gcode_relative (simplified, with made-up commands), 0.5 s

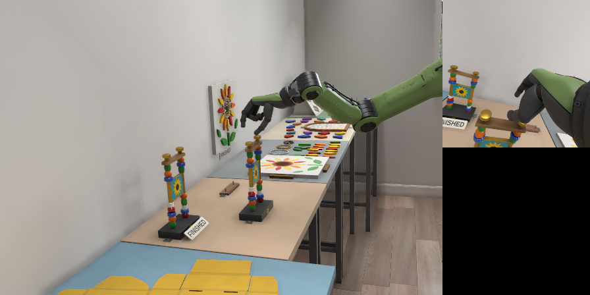R 565 -604 281, 38 -31 -87, 22 -89 41, 22, tips 15 21 124, 16 72 125, 6 43 74, -10 40 66. Base. Camera 1554 459 554, -62 -76 -22, -77 64 -6

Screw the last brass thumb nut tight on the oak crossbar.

G91 G1 X-15.1 Y0.6 Z0.0 A8.1 B18.3 C2.6 S22.2
